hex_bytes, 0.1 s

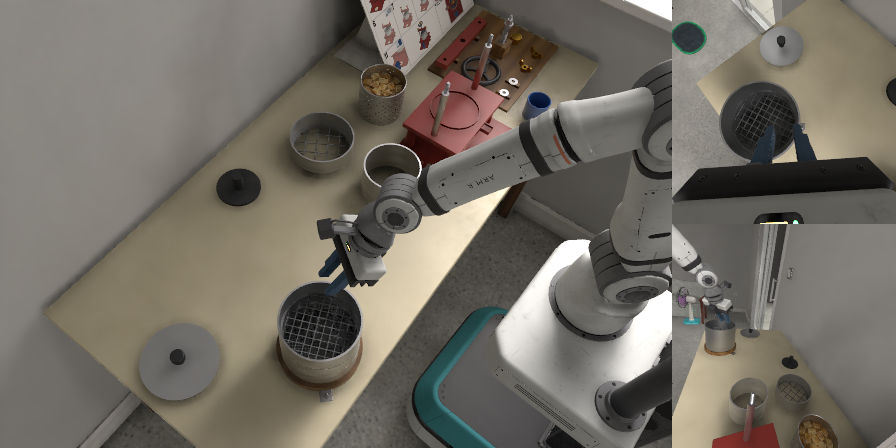R 23 920 438, -45 88 -15, -31 0 95, 26. Camera 1879, 3 86 51, 100 -4 0

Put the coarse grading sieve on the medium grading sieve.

7D093781F7C380D897BD9
